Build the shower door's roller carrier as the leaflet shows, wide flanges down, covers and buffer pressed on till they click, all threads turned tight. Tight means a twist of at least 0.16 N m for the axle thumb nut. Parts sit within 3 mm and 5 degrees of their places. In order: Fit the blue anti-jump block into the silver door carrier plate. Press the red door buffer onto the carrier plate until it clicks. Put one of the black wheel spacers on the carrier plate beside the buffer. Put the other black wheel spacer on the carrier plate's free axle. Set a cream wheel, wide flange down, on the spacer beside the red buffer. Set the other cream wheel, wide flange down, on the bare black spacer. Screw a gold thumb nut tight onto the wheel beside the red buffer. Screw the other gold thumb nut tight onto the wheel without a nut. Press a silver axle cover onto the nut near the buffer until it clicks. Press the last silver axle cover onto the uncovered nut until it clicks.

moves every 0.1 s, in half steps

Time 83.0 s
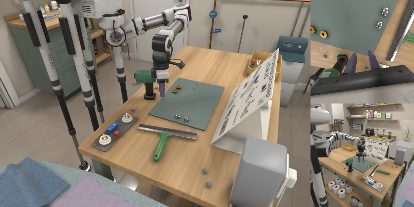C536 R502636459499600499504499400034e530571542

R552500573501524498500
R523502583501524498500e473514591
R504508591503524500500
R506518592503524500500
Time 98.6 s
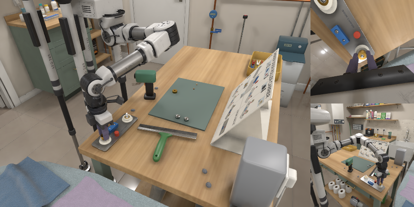C536 R442650404500600500556501417025e506571464

R500500500498616499500
R500500500500616500500
R500502500500614500500
R500502500498614499500
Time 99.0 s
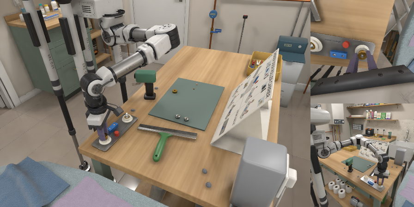C536 R442650404500600500477500403025e507574464

R500502500500616500500
R500502500500616500500
R500502500500616500500
R500502500500616500500
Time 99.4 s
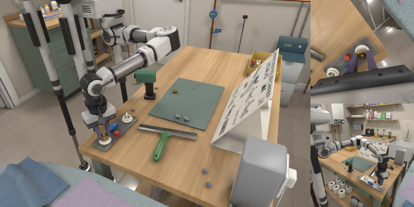C536 R442650404500600500412500452025e507576464

R500502500500616500500
R500502500500614500500
R500502500498614499500
R500502500498608499510
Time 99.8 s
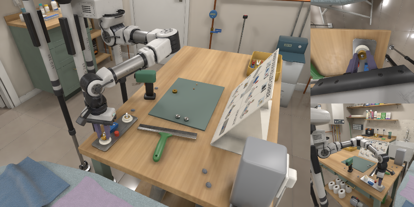C536 R442650404500600500405500532025e507578464

R500502500500570500500
hold
hold
hold
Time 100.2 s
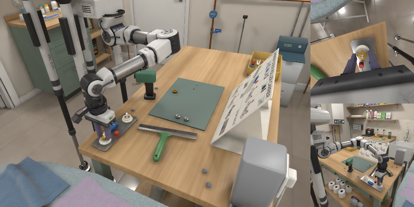C536 R442650404500600500414500551035e508579464

R500500500500500500500
R500498500500494500500
R500498500500454500500
R500500500500410500500
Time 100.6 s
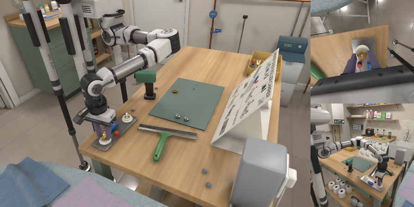C536 R442650404500600500405500531035e508578464

R500500500500388500500
R500500500500384500500
R500500500500384500500
R500500500500384500500
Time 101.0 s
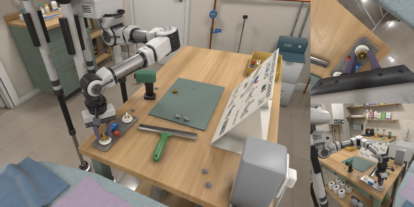C536 R442650404500600500413500451035e507576464

R500500500500384500500
R500500500500384500500
R500500500499384502500
R500500500499384502500
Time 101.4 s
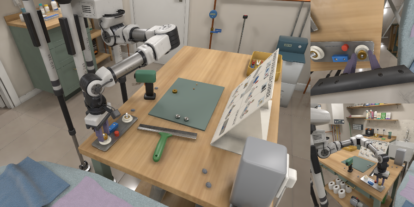C536 R442650404500600500479500402035e506574464

R500500500500384500500
R500500500500386500500
R500500500499386502500
R500500500499384502500
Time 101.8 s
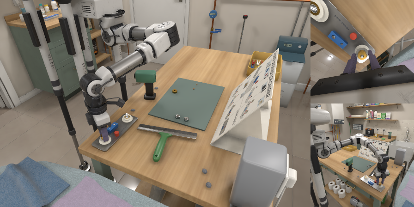C536 R442650404500600500558500418035e506571464

R500500500502384501500
R500500500502384501500
R500500500500384500500
R500500500500384500500
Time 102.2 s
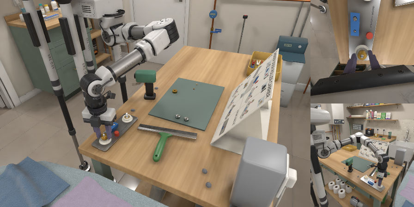C536 R442650404500600500599500488035e505568464

R500498500500384500500
R500500500500384500500
R499500502500384500500
R498500499500384500500
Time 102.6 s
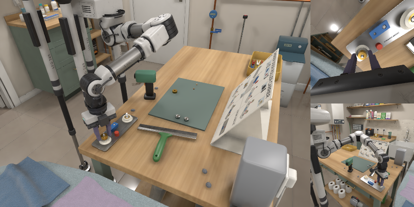C536 R442650404500600500575500566035e504564464

R500500500500384500500
R500500500500384500500
R500500500500384500500
R500500500500392500466
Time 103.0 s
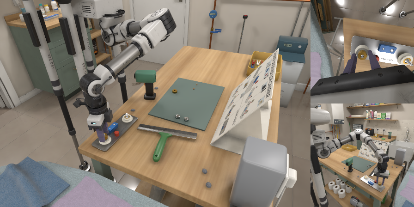C536 R442650404500600500501500600035e501560464

R500500500500430500500
hold
R500500500500496500500
hold
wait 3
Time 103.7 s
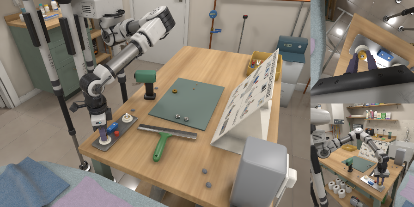C536 R442650404500600500480500598025e500558464

R500500500500546500500
R500500500500594500500
R500500500500614500500
R500500500500614500500
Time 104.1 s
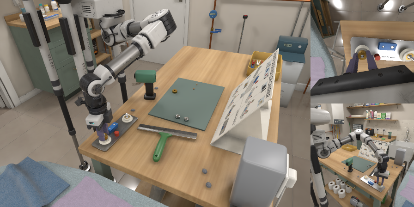C536 R442650404500600500533500595025e502561464

R500500500500616500500
R500500500500616500500
R500500500500616500500
R500500500500616500500
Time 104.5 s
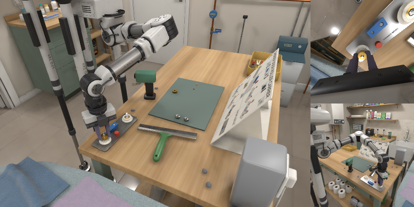C536 R442650404500600500592500539025e504566464

R500500500500616500500
R500500500500616500500
R500500500500616500500
R500500500500616500500
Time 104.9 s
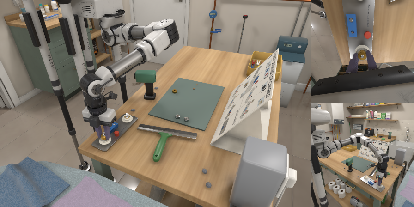C536 R442650404500600501591500458025e505570464

R500500500498616499500
R500500500498616499500
R500500500500616500500
R500500500500616500500
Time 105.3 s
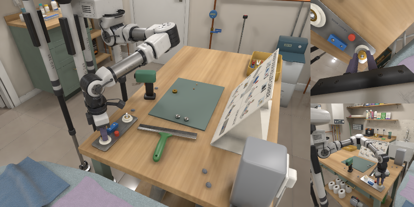C536 R442650404500600500530500404025e506573464

R500500500500616500500
R500500500500616500500
R500500500500616500500
R500500500500616500500
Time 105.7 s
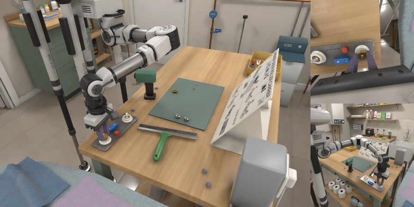C536 R442650404500600500449500414025e507575464

R500500500500616500500
R500500500498616499500
R500500500498616499500
R500500500500616500500
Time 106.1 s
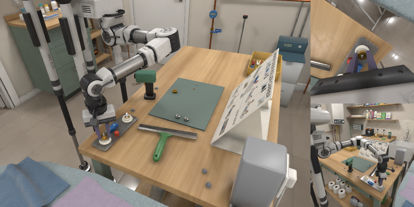C536 R442650404500600500402500480025e507577464

R500500500500616500500
R500500500500608500510
R500500500500570500500
hold
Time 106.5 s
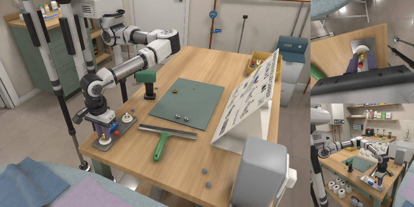C536 R442650404500600500413499549025e508579464

hold
R500500500500500500500
hold
R500500500500492500500
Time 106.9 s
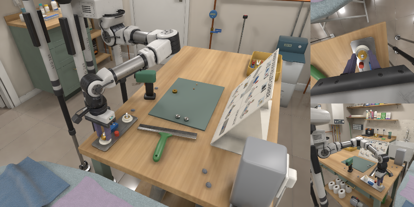C536 R442650404500600500414500551035e508579464

R500500500500454500500
R500500500500412500500
R500500500500390500500
R500500500500384500500
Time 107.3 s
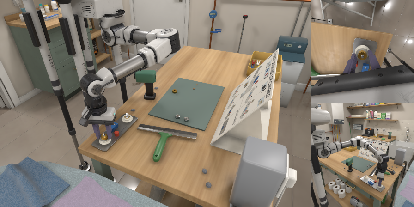C536 R442650404500600500400500501035e507578464

R500500500500384500500
R500500500500384500500
R500500500500384500500
R500500500500384500500
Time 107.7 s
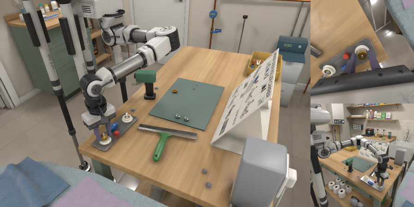C536 R442650404500600500432500426035e507576464

R500500500499384502500
R500500500499384502500
R502500501502384501500
R500500500502384501500
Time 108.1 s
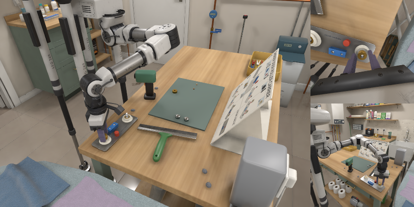C536 R442650404500600500510500400035e506573464

R500500500500384500500
R500500500500384500500
R500500500500384500500
R500500500500384500500
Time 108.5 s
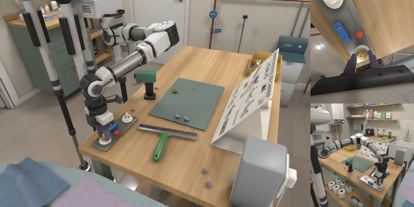C536 R442650404500600501581501441035e505571464

R500500500500384500500
R500500500500384500500
R498498499500384500500
R498500499498384499500
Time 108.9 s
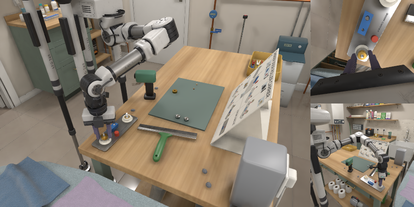C536 R442650404500600501598500520035e504567464

R500500500500384500500
R499500502500386500500
R502500501500384500500
R500500500500384500500
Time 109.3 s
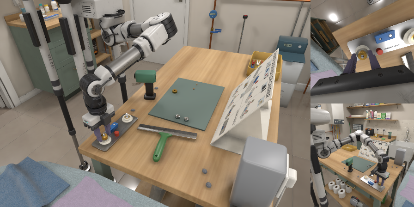C536 R442650404500600500551500586035e503563464

R500498500500384500500
R500500500500392500465
R500500500500430500500
R500500500500472500500
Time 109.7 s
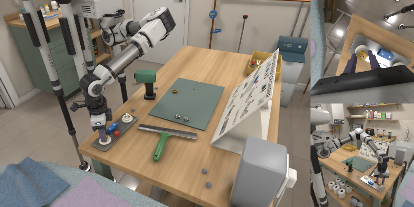C536 R442650404500600500482500598028e501558464

hold
hold
hold
hold
R500500500500548500500
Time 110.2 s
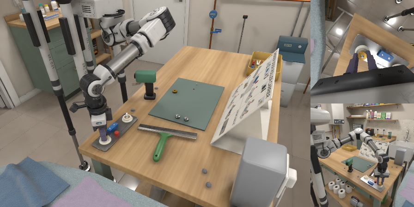C536 R442650404500600501483499598025e500558464

R500500500500594500500
R500500500500614500500
R500500500500614500500
R500500500500616500500
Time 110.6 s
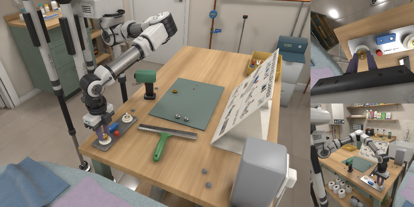C536 R442650404500600501560499580025e503563464

R500500500500616500500
R500500500500616500500
R500500500500616500500
R500500500500616500500
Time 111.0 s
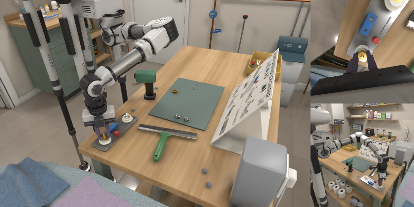C536 R442650404500600500600500509025e504567464

R500500500500616500500
R500500500500616500500
R500500500500616500500
R500500500500616500500
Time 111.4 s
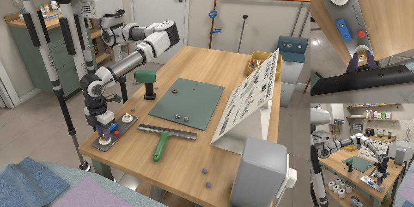C536 R442650404500600500574500432025e506571464

R500500500500616500500
R500500500500616500500
R500500500500616500500
R500500500500616500500
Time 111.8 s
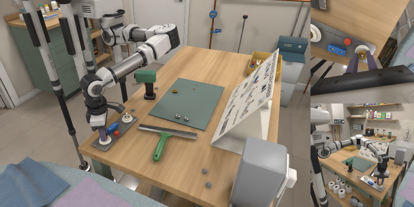C536 R442650404500600500499500400025e506574464

R500500500500616500500
R500500500500616500500
R500500500500616500500
R500500500500616500500
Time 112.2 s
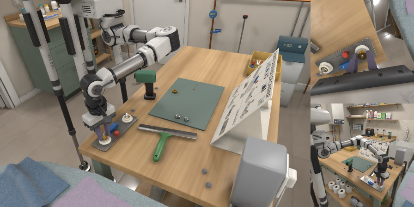C536 R442650404500600501425500434025e507576464

R500500500500616500500
R500500500500616500500
R500500500498616499500
R500500500498616499500
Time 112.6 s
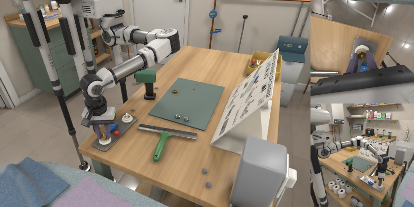C536 R442650404500600500401500511025e507578464

R500500500500608500510
R500500500500570500509
hold
hold
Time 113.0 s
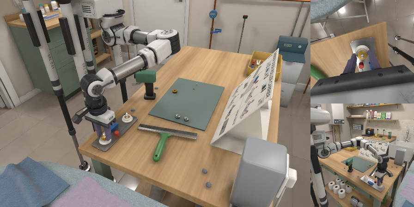C536 R442650404500600500414500550034e508579464

R500500500500492500500
R500500500500454500500
R500500500500412500500
R500500500500390500500
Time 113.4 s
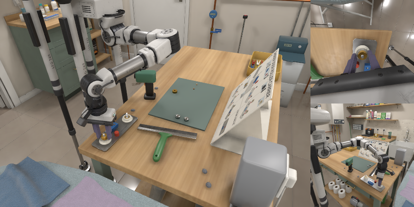C536 R442650404500600500401500511034e507578464

R500500500500384500500
R500500500500384500500
R500500500500384500500
R500500500500384500500
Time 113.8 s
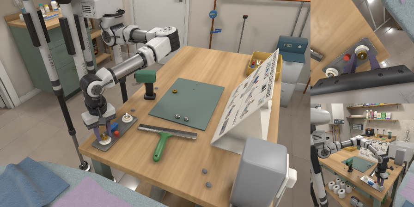C536 R442650404500600500425501433034e507576464

R500500500499384502500
R500500500499384502500
R500500500502384501500
R500500500502384501500
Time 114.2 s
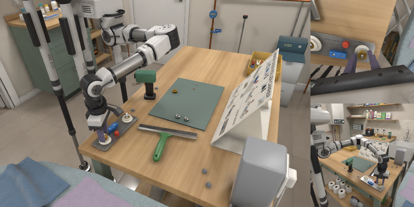C536 R442650404500600501500501400034e506574464

R500500500500384500500
R500500500498384499500
R500500500500384500500
R500500500499384502500
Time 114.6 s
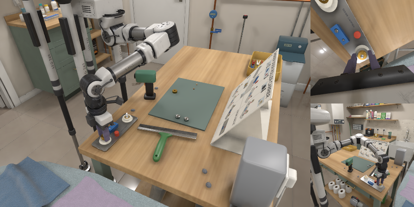C536 R442651404500600501574500433034e506571464

R500500500499384502500
R500500500500384500500
R500500500500384500500
R500500500500384500500
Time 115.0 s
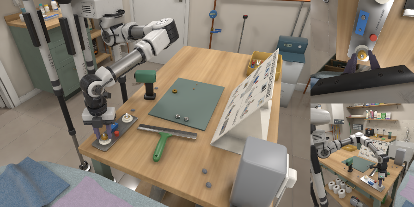C536 R442651404500600500599500510034e505568464

R499500502500384500500
R500500500500384500500
R500498500500386500500
R500500500500386500500
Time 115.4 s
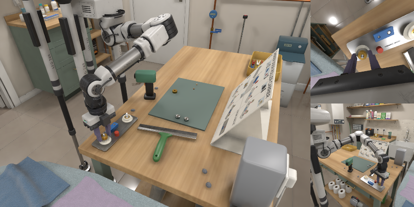C536 R442650404500600500559500580034e503564464

R500500500500384500500
R500500500499384502500
R500500500499392502466
R500500500500430500500
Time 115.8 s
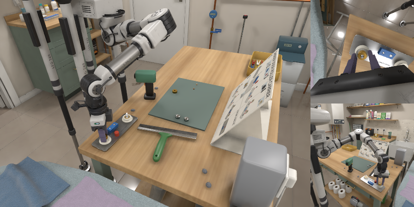C536 R442650404500600500485500599034e501560464

R500500500500472500500
R500500500
R500500500500500500500
hold
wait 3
